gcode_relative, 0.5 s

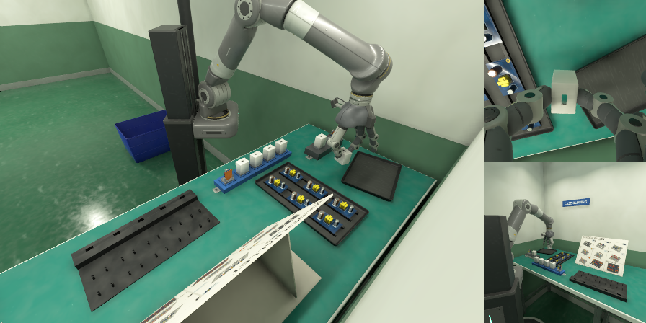R 541 -360 134, 4 1 -100, 93 37 4, 23, tips 0 -26 175, 30 97 175, 0 21 177, -30 100 174. Base. Camera 191 -987 564, 0 80 -61, 100 0 0

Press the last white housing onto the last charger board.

G91 G1 X-133.6 Y-8.5 Z-0.1 A0.1 B-0.2 C-27.2 S8.7
